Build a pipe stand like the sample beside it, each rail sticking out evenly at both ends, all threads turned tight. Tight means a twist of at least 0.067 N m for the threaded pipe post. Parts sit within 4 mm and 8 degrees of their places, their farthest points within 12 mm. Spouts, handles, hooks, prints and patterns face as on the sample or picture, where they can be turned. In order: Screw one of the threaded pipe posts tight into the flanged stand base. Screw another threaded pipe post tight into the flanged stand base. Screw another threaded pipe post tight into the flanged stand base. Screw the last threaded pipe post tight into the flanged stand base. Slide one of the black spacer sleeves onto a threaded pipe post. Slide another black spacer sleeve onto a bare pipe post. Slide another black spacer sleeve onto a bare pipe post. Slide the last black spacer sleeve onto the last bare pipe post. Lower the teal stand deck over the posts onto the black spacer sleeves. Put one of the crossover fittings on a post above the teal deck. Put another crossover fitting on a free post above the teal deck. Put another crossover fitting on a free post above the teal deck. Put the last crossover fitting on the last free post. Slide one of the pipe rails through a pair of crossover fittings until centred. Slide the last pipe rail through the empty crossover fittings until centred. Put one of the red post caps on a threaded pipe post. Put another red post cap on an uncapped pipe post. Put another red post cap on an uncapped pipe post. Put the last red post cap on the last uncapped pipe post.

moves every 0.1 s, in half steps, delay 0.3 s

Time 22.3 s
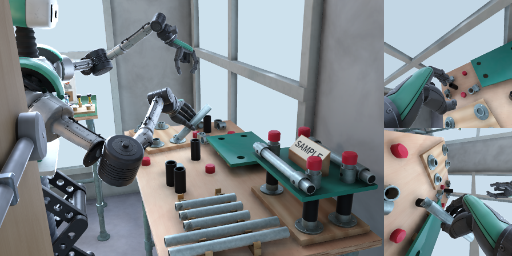C518 R499601567572563527466499594018t516531624i521564625m504564625r488564622l473560609e460587453 L495560621500600500412500453043t515482624i524424625m507424625r490459566l479461560e403552637

R488494611514496462500
R488496609514496462500
R490496610512496461500
R490496608511496463500t499526490
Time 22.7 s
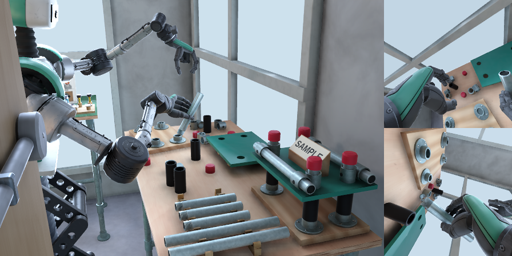C518 R497599588585542533464500593018t517531624i521564625m504564625r488564622l473560609e458592468 L495560621500600500412500453043t515482624i524424625m507424625r490459566l479461560e403552637

R490496594511498469500e459508587
R492498572508498475500e472496567
R494498540502498484500e487494536
Re496498512
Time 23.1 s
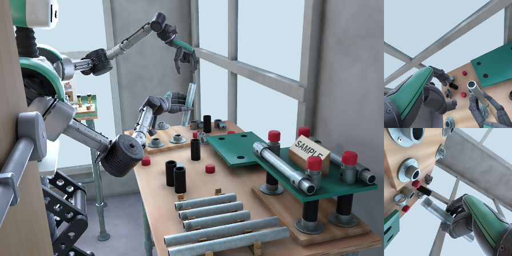C518 R496596611591515538462501592018t516531624i521564625m504564625r488564622l473560609e450597488 L495560621500600500412500453043t515482624i524424625m507424625r490459566l479461560e403552637

hold
hold
Rt498526490r500496499
hold
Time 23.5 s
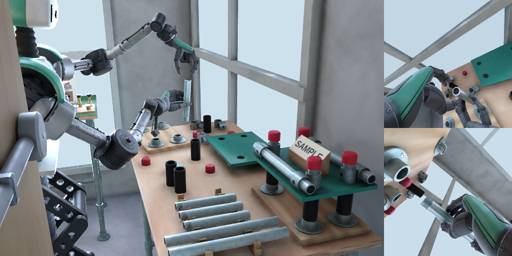C518 R495595622592503539461502592018t516531624i521564625m504564625r488564622l473560609e447597497 L495560621500600500412500453043t515482624i524424625m507424625r490459566l479461560e403552637

hold
L498498500
hold
R500498500
L498498498
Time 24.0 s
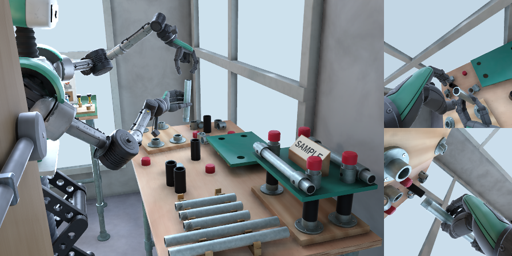C518 R495595621592503539461503592018t516531624i521563625m504564625r488564622l473560609e447597497 L495560621501600500412500453043t515482624i524424625m507424625r490459566l479461560e403552637

hold
R498496500501500496500t497526490i499484495l501500500e504496499
R498496500498500488500e508494497
R500496498498500486500e508492497 L498506500
R500498498499500492500 L498518500
L498530500
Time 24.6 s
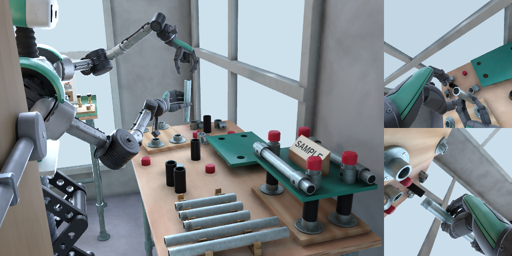C518 R495595622592501539461503592018t516531624i521564626m504564625r487564622l473560609e447597497 L495560621501600500412500453043t515482624i524424625m507424625r490459566l479461560e403552637

R498498500 L496542499
L498542500
L498536498
L498522498
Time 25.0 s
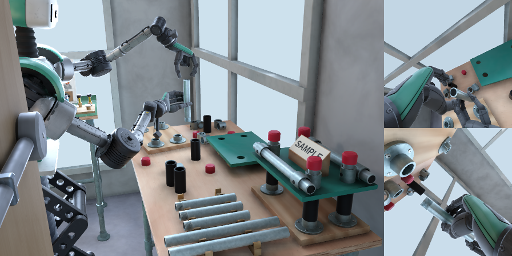C518 R495595621592496539462506592018t516531624i521564626m504564625r487564622l474560609e448596497 L495566621501600500412500453043t515482624i524424625m507424625r490459566l479461560e401555638

L498510498
L498502500
hold
hold
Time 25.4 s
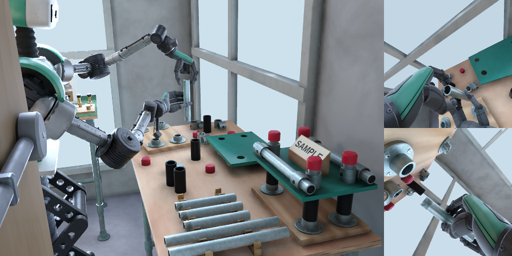C518 R495595621592496539462506592018t516531624i521564626m504564625r487564622l474560609e448596497 L495571621500600500412500453043t515482624i524424625m507424625r490459566l479461560e399557639

Lt500498500i500503500m500502500
Lt500495500i500505500m500505500
hold
Rt497525490m500493497r501495498 Lt500496500i500505500m500505500
Lt500497500i500505500m500505500
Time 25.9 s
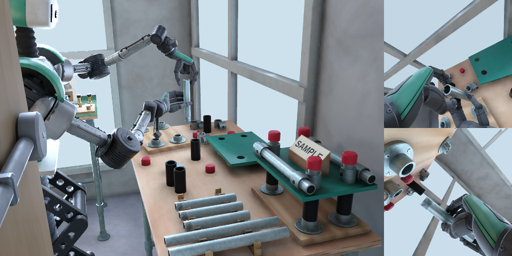C518 R495595621592496539462506592018t516531624i521564626m504564625r487564622l474560609e448596497 L495572621500600500412500453039t515480624i524426625m506425625r490459566l479461560e399557639

Lt500497500i500505500m500505500
Li500505500m500505500
Lt499497500i500505500m500505500
Lt499497500i500505500m500505500
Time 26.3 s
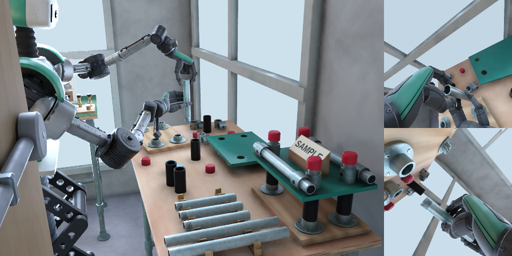C518 R495595621592496539462506592018t516531624i521564626m504564625r488564621l474560609e448596497 L495572621501600500412500453030t515476624i524432625m506431625r490459566l479461560e399557639

Lt500497500i500499500m500505500
Lt500501500i500501500m500501500
Lt501490498i499506498m500504498r500500499l500500499
Lt502482495i499511497m499508496r500500497l501500497
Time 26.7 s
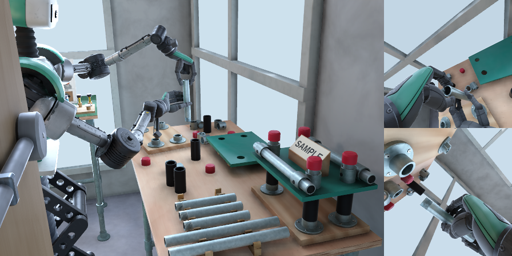C518 R495595621592496539461506592018t516531624i521564626m504564625r488564621l474560609e448596497 L495572621501600500412500453022t515474624i524436626m507436625r490459566l479461560e399557639

Rt496525490r500496499l499500500 Lt501483495i499509497
Lt502482494i498510497m499509496r500500497
Lr500500497l501500498
Lt502481494i498512496m500510496l500500498
Lr500500497l500500498
Lr500500497l500500498
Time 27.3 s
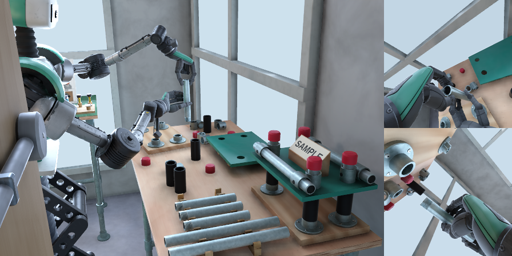C518 R495595621592496539462506592018t515531624i521564626m504564625r488564621l473560609e448596497 L495572621501600500412500453019t515471624i524437625m506437625r490460563l479461557e399557639

Lt502480493m500510496l500499498
Lr500499497l500499498
Ll500499498
R500496498
hold
Lt502480494r499499499l500499499
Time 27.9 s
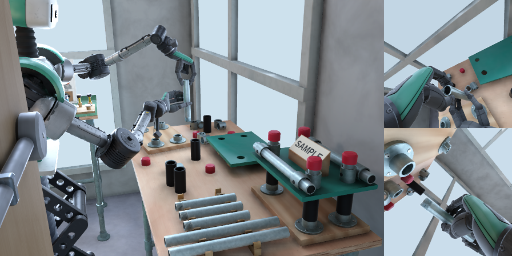C518 R495595621592496539462506592018t515531624i521564626m504564625r488564621l473560609e448596497 L495572621501600500412500453018t515471624i524437625m506438625r490459558l479460553e399557639

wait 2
R498498500t498513496i500492498m500496499r500498499
Rt499500500i500499500m500499500r500499500
Rt500499500i500501500m500501500r500501500l500501500
Rt500499500i500502500m500502500r500502500l500502500
Rt500499500i500502500m500503500r500503500l500503500
Rt500498500i500503500m500503500r500503500l500504500
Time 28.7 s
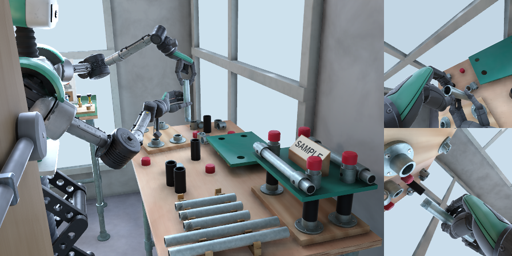C518 R495595621592496539462506592019t515530624i521564626m504564626r488565621l473561609e448596497 L495572621501600500412500453018t515471624i524437625m506438625r490458556l478458551e399557639

Rt500492500i500508500m500508500r500508500l500511501
Rt500489500i500510500m500509500r500510500l500513501
Ri500508499r500508500l499512500
hold
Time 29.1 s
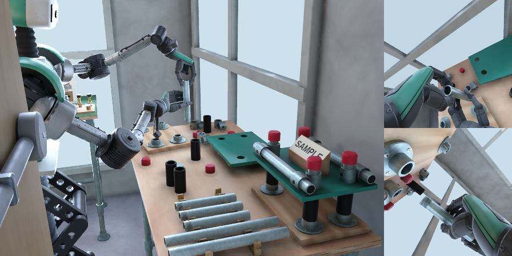C518 R495595621592496539461506592024t515528624i521567626m504567626r488567622l473564609e448596497 L495572621500600500412500453019t515471624i524437625m506438625r490458556l478458551e399557639

hold
hold
Rl500501500
hold
